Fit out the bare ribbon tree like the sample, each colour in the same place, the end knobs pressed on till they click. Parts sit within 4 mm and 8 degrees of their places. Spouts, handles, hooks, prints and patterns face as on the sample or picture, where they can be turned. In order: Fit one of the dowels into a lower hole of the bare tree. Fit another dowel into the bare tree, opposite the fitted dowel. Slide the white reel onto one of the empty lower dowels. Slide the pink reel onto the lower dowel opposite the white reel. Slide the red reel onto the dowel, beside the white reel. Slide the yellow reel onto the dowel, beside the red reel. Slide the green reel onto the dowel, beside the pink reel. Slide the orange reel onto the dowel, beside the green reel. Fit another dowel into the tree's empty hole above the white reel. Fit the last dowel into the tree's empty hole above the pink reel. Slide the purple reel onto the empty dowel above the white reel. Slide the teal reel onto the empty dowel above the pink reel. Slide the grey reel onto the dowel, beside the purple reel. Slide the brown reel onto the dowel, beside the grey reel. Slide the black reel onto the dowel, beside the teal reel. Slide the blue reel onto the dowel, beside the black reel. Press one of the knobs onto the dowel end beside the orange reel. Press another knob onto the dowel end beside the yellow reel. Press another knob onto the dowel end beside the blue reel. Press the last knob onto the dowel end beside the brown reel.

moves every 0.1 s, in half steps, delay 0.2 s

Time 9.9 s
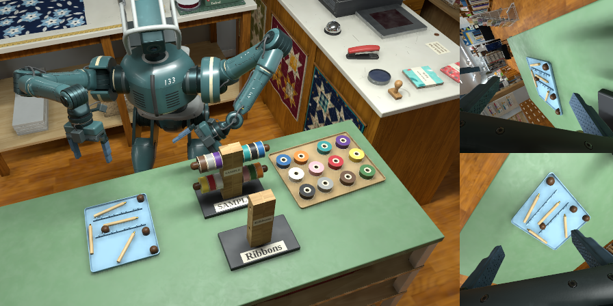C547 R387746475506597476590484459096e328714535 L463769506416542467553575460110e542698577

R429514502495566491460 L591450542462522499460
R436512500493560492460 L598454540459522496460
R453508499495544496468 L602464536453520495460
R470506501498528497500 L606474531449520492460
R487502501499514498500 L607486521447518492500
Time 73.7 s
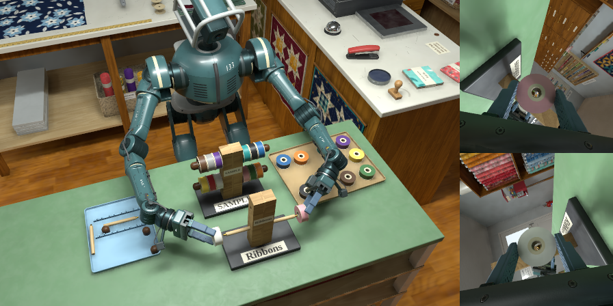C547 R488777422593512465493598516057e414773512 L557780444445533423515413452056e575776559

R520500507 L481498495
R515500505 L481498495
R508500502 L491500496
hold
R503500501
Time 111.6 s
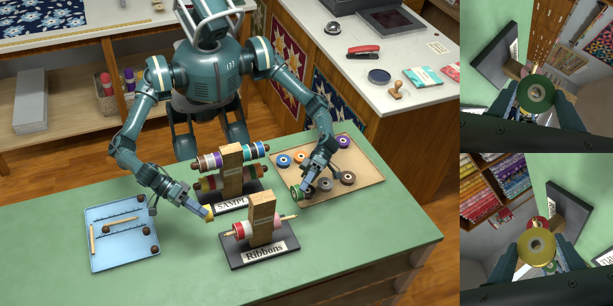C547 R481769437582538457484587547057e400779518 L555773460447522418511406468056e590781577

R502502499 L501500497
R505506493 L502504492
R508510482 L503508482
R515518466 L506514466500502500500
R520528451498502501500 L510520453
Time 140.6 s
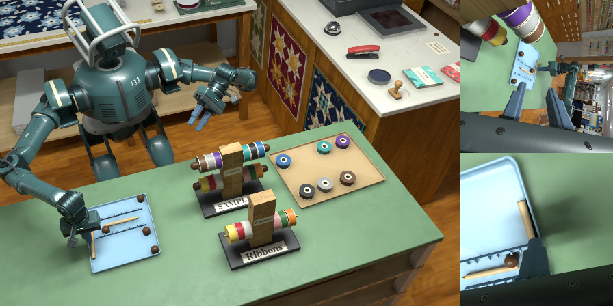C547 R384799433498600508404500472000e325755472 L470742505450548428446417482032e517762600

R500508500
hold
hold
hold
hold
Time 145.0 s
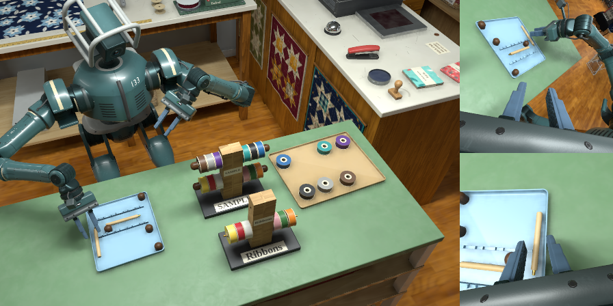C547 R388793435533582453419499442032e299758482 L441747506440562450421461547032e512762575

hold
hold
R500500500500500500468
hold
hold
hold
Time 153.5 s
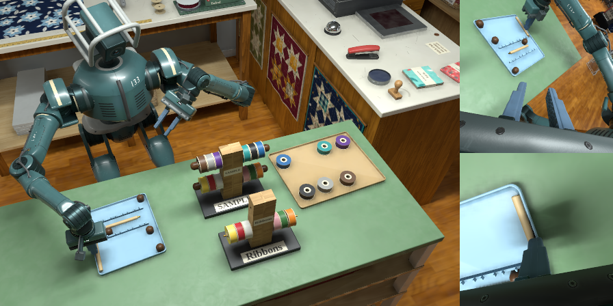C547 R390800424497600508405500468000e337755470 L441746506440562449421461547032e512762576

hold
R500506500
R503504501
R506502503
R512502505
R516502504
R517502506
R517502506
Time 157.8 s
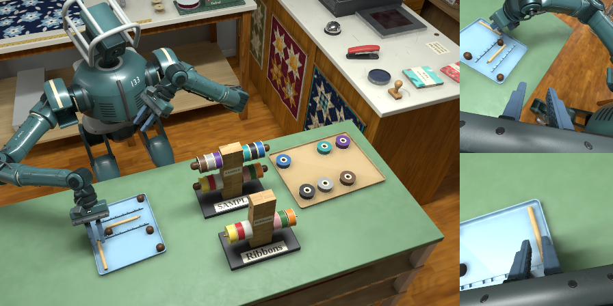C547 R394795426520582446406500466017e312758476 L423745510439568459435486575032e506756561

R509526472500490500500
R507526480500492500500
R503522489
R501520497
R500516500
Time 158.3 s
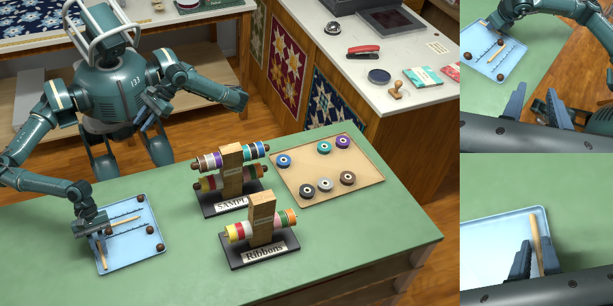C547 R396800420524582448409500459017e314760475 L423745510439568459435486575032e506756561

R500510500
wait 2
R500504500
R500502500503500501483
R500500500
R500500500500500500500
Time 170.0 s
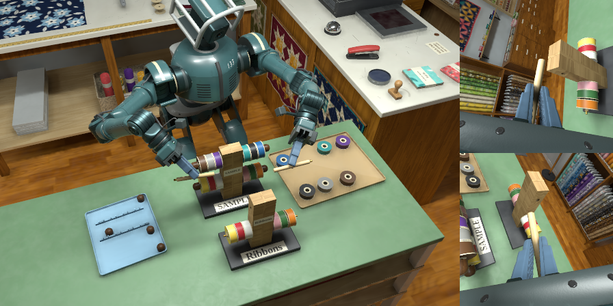C547 R476733446568563464505447415011e395742507 L544729451466539414492589544010e568741565

hold
hold
hold
hold
hold
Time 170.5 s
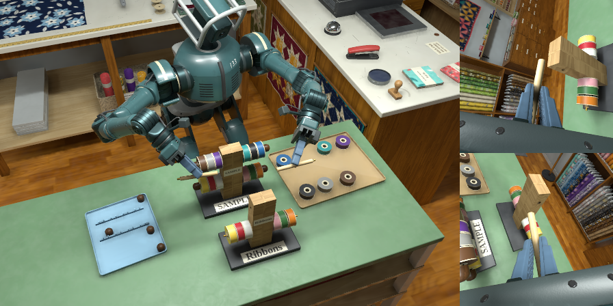C547 R478733446568563464505447415011e397742508 L546729451466539414492589544010e571741565

R508506493498498501500 L509510504498500501500
R516516484497496502500 L515524505494498501500
R532530472495490503500 L520550498491496501500
R544542460490488503500 L516572488489496502500
R552550451489486504500 L506584474488498503500
R558554448489484504500 L493584465489498502500
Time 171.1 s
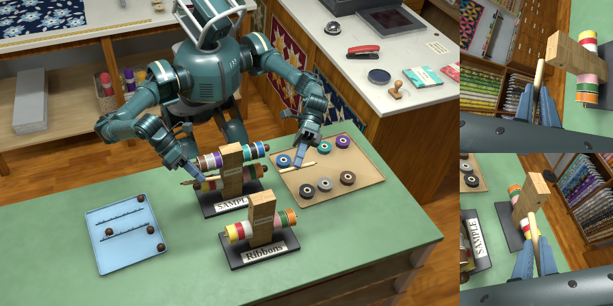C547 R482737442569563466510445417011e403744506 L549736451468535412491591540010e576750568

R554550450488484503500 L486564469491496501500
R548546456488486503500 L491542480
R535532468490490503500 L495518491
R523520480494494501500
R510508490 L500500500
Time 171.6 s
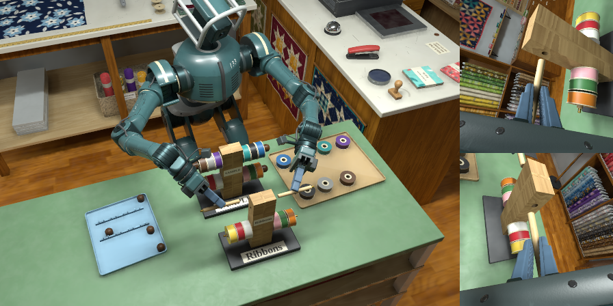C547 R496751429572562469523437426011e418747501 L547753445469528409489594532010e573759566

hold
hold
hold
hold
R502500499 L498500497
R506498499499500503500 L493500492
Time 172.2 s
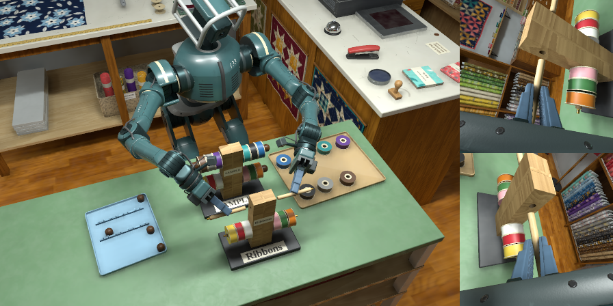C547 R498752427572562469524436428011e419748501 L547753444469528409489594533010e573759566

R512498497 L489500488
R515498498499500503500 L486500487501502497500
R511500498 L487500489
R507500500 L492500493
R508500502 L491500496
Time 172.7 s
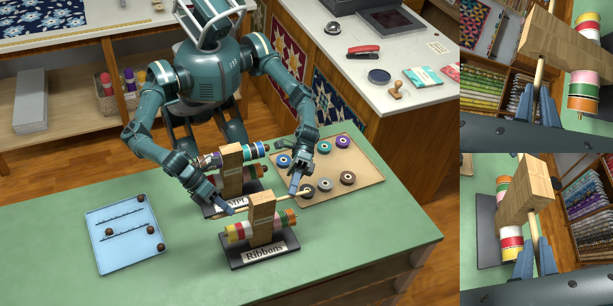C547 R501752427571563469525436428011e422746500 L544753442469529410491594533010e569757564

R509500504 L491500496
R508502502 L494500497
R504504500 L495500496
R503504498 L496500493
R503504498 L496502493
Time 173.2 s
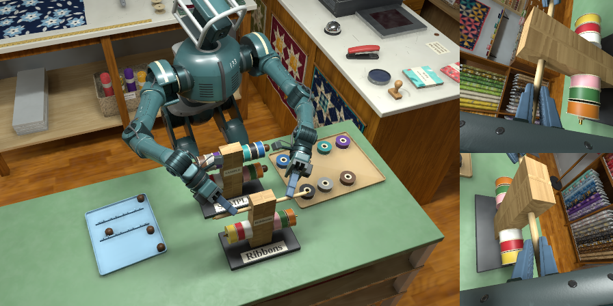C547 R503752427571563468525436428011e423746500 L543754441469529409491594533010e567757563

R506504499 L494502494
R507504500 L493500495
R505502501 L491500496
R506500503 L487498498
hold
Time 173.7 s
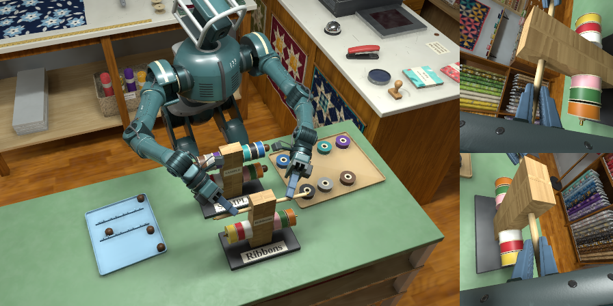C547 R503752427571563468525436428011e424746500 L543754440469529410491594533010e566756562

L490498499
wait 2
R512500505501498497500 L485498497
R517500509501496497500 L478498499498504501500
R517500509 L477498497498506501500
R517500509501496497500 L478498499499506503500
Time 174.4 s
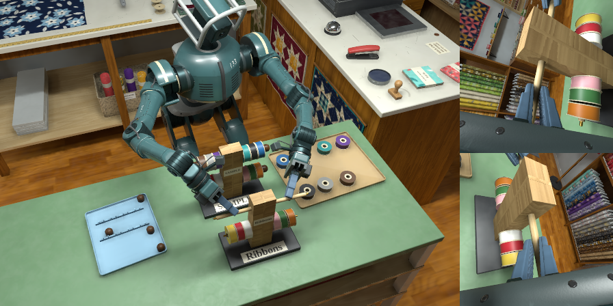C547 R504752427571563469525436428011e424746500 L542754440469529409491594533010e566756562

hold
hold
hold
R519498510 L476496498
R526498513 L468496498
R534498515 L460496495
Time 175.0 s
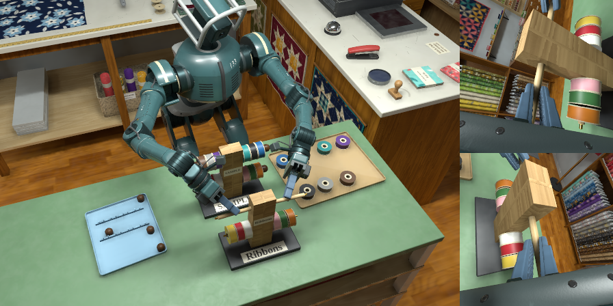C547 R504752428571563469525436428011e424747500 L541754440469529410490594533010e566757562

R541498518 L455496494
R541496518501494497500 L453494495498506501500
R535496517 L457494497498508501500
R527496514 L465496500
R524496514500494496500 L469496499
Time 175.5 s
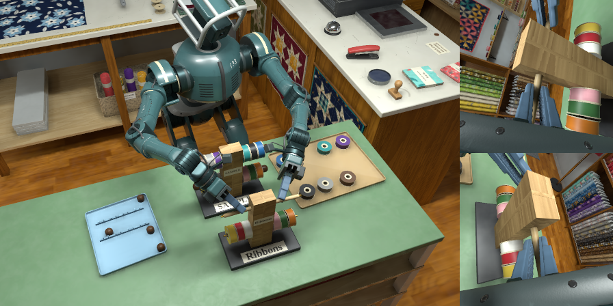C547 R510752429571563469525436428011e427746500 L536754438469529410491594533010e563756561

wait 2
R520496511 L472496500
R518496511501496497500 L475496501499506503500
R511498507 L482496501499504503500
R505498504500498500500 L490496503498502501500
R502498503500500500500 L495496503500500500500
R499498503500500500521 L498496504500500500521
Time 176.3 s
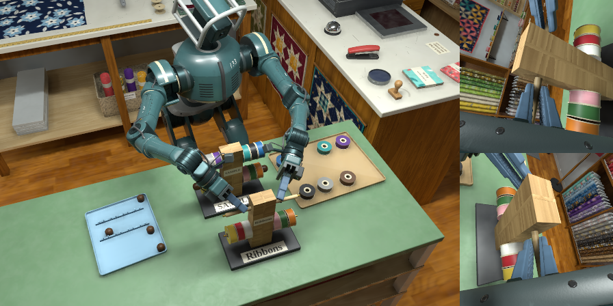C547 R510752430571563469525436428011e427746500 L536754438469529410491594533010e563755561

R498498501
hold
hold
L503502501
R495496503 L504498507
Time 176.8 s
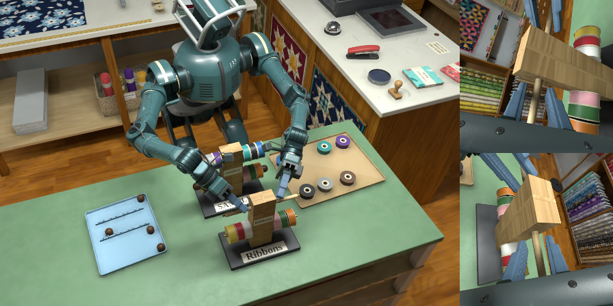C547 R510752430571563469525436428032e427746500 L535753439469529409491594533031e563755561

R488490507 L506496515
R474476515503502501500 L513492534502498503500
R461462528507504500500 L521492552506496506500
R453452546513508499500 L533496569510492510500
R447448561521510500500 L540502576516488516500e568518549
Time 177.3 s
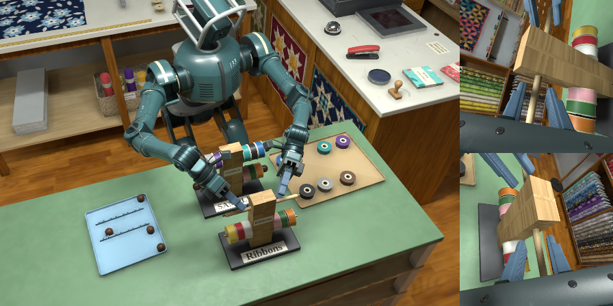C547 R506749432571564469525437426032e422745501 L538752444469529409489593534031e572757566

R450450573526514501500 L547510581522486522500
R456456583531516501537 L550516582525484523537
R462466594531516501500 L551520584525482523500
R468474600531518501500 L549522585523482524500
R477482604530520499500 L551524588523482524500
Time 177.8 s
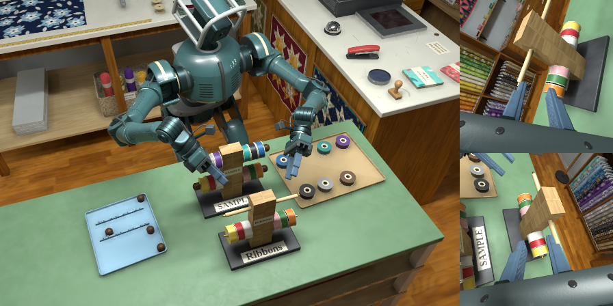C547 R494737448568569474516452414032e411741503 L548753463475539411471585545033e586760577

R487490609528520500500e457490518 L554526589523482524500
R496500613526518501500 L553528587523480524500
R506508614522518501500 L553528587522480522500
R514516612518518503500 L554530589520480523500
R522518610514518504500 L554528589520480523500
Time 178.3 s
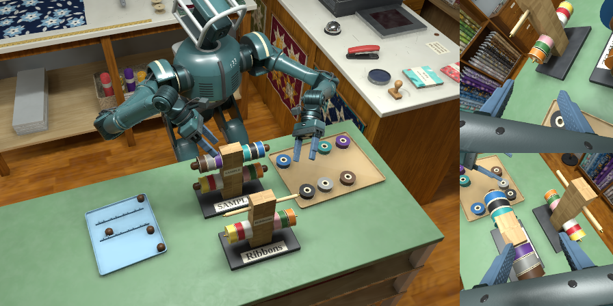C547 R489733476564574480500475403069e399738508 L562760486481551416446566553068e599763595

R528520604510516506500 L553530592519478521500
R530518591506514506500 L554528589518478519500
R522512566505510504500 L551526584517480520500
R514510540502506503500 L546524575516482519500
R507506519 L533518557510486513500
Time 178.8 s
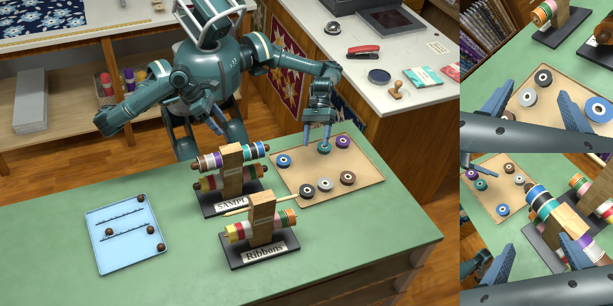C547 R495737506557579478484484403069e402734507 L577768513486563423423542548068e607765622

L521510536507490508500
L510504517
hold
hold
hold
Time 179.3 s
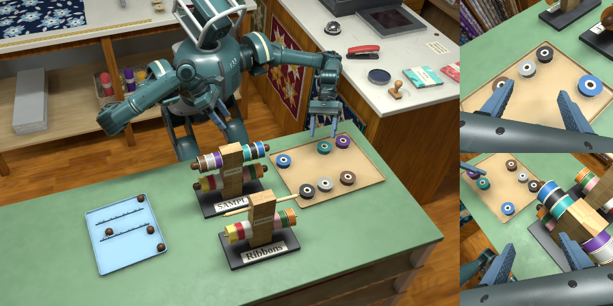C547 R496738509556580477482485403069e403733507 L584771524488567426415532543068e608763632

B500499504
B499497516
B498494533
B497491550
B496489560
B496488566
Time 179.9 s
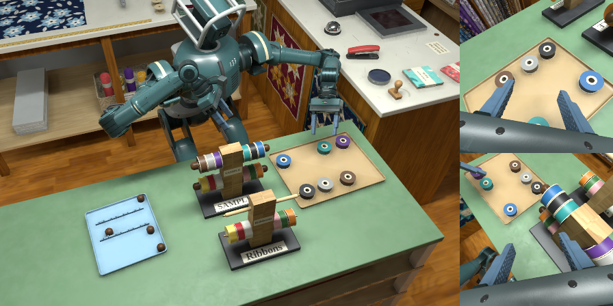C547 R502738510557580481489485402069e411733501 L588771531493567426413532537068e604763643

B496488567
B496488563
B497490553
L500500500 B498493538
B499496521
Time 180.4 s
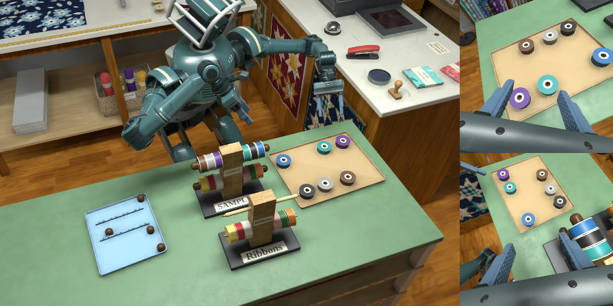C547 R518738517560580494510485402069e429733489 L598771556509567426407532518068e591763666

hold
hold
hold
hold
hold
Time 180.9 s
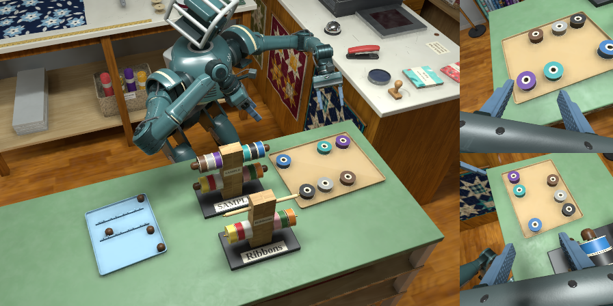C547 R523738520560580498517485403069e437733486 L600771565514567427406532511068e585763674

R514500501501502502500 L493492511501496502500
R533498504502504503500 L486482527501492506500
R561498509503508505500 L476470546502488511500
R583500512504510507500 L469462558504486514500
R600506516506512506500 L473466548503486512500
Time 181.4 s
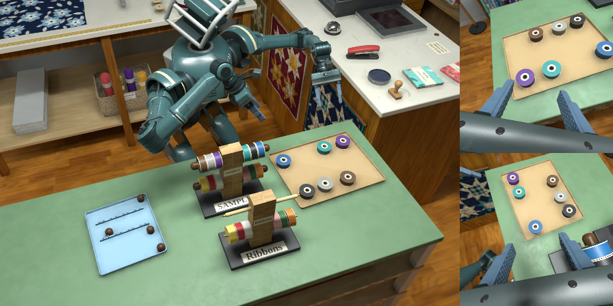C547 R530738521558581498515487402069e444731486 L597768570515568428404528506068e584761678

R607514517506512506500 L481478534502490508500
R609522516506512506500 L489490518
R608530518506510503500 L497496506501500502500
R604538520505510501500 L500500500
R603546521504508500500
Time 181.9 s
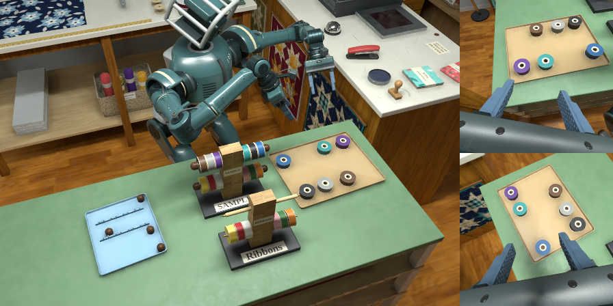C547 R555741525553585497506492400069e465728492 L592762578516570430402522499068e581757683

R601554522506508499500
R595560524505506497500
R590566527504504495500
R586570529503504494500
R582576529502504492500
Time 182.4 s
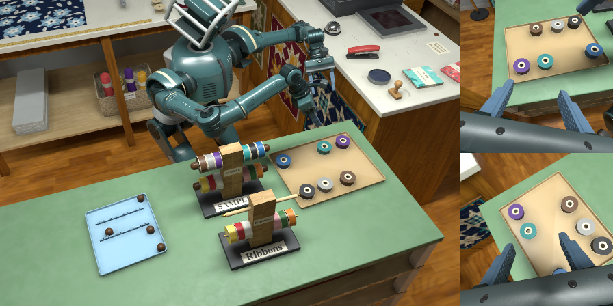C547 R581755531552585497499497400069e486732503 L592762578516570431402522499068e582757683

R576580532504502491500
R571584535503500489500
R565586536500500488500
R558582536500500488500
R550574534502500487500
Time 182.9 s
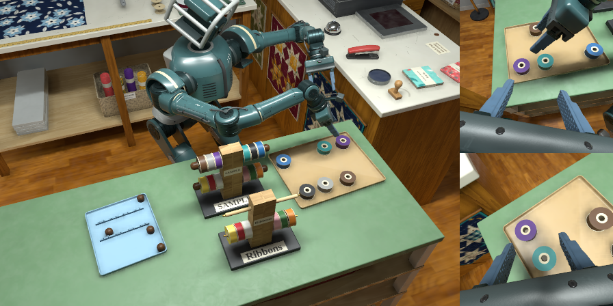C547 R603779540559581498497499400069e501745517 L592762578516570431402522499068e582757683

R536556526501498490500
R522538517500498493500
R510518510
hold
hold
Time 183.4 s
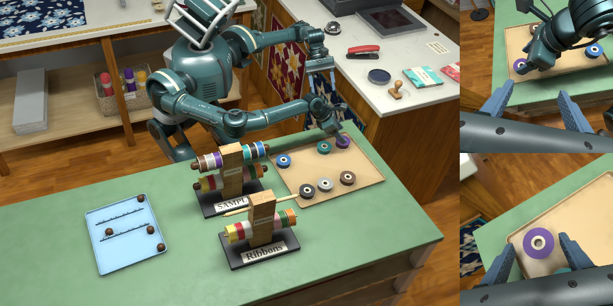C547 R612792546564577498497500400069e505753523 L592762578516570431402522499068e582757683

hold
R503504498
R507510496
R510518497
R510526497
R506528499
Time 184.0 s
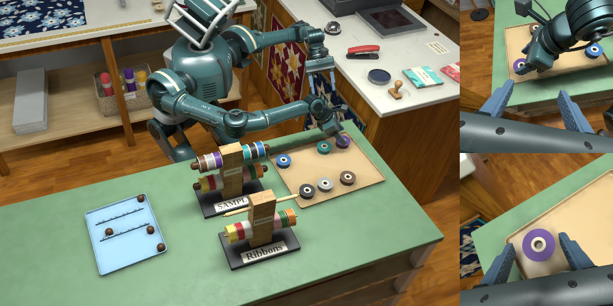C547 R613793546564576499497500400069e506753524 L592762578516570431402521499068e582757683

R503526498498498501500
R502520499
R500512500500500500500
hold
hold
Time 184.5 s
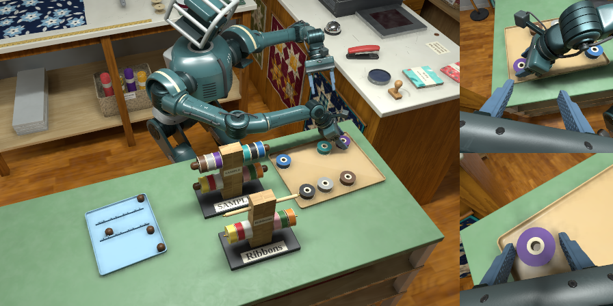C547 R614800546564577499498500400069e506757526 L592762578516570431402521499068e582757683

hold
R500500500500500500480
hold
hold
hold
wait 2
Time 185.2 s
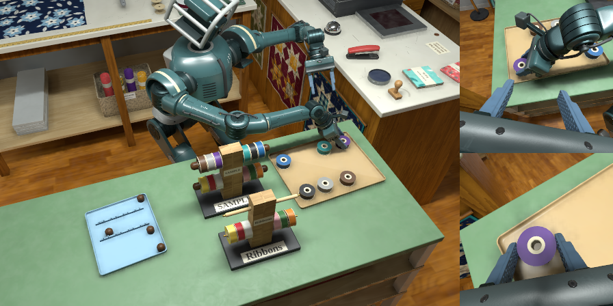C547 R614800546564577499498500400057e506757526 L592762578516570431402522499068e582757683

R500498500
R500492500500500500504
R500480500
R498464497 L499498503
R492448486500502500500 L493490511501498502500
R481434472501504502500 L485478525499496503500
